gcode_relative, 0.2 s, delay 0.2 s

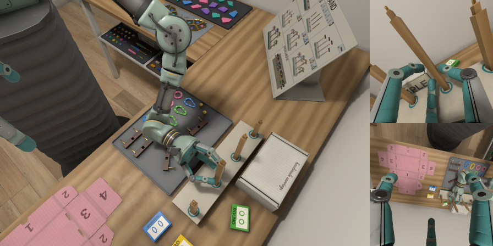R 452 23 436, 0 0 -100, 0 100 0, 142, tips 0 -82 147, 71 41 147, -71 41 147. L 605 348 86, 94 34 -1, 34 -94 -6, 34, tips 0 25 146, 21 -13 146, -22 -12 146. Base. Camera 742 191 690, -46 23 -86, 50 87 -3

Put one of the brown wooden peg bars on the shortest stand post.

T2 G91 G1 X-8.0 Y-2.8 Z0.0 A0.0 B0.0 C0.0 S30.8
T2 M100 (thumb) 0.0 -2.0 -1.0
T2 M100 (index) -1.9 1.9 -1.0
T2 M100 (middle) 1.8 1.0 -1.0
